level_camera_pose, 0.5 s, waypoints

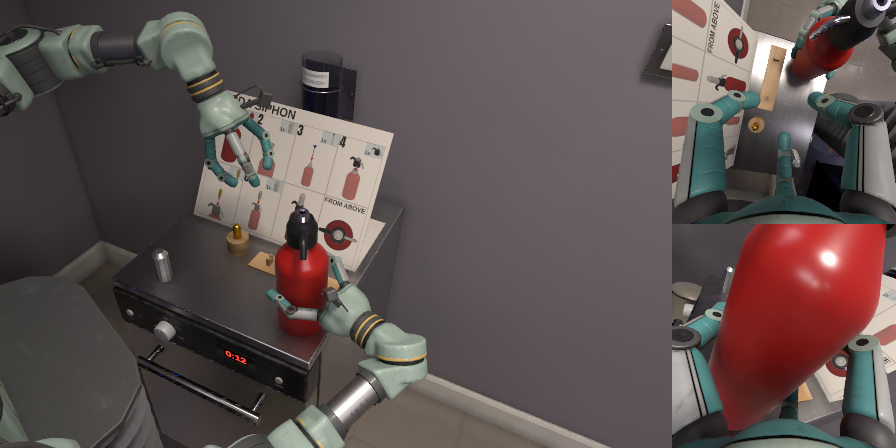R -26 635 637, -70 0 72, 72 0 70, 87, tips 0 -68 146, 29 32 146, -29 32 146. L -127 478 736, 42 89 -18, 28 -31 -91, 61, tips 0 39 146, 34 -19 146, -34 -19 147. Base. Camera 725, 3 62 78, 100 -6 0
R493659409430500572572500570087t500500500i500500500m500500500 L468619434542589482528469409061t500500500i500500500m500500500 B500500500

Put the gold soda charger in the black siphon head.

R493659409430500572572500570072t500529501i489479496m511478497 L455645450564572474557432453062m500501500
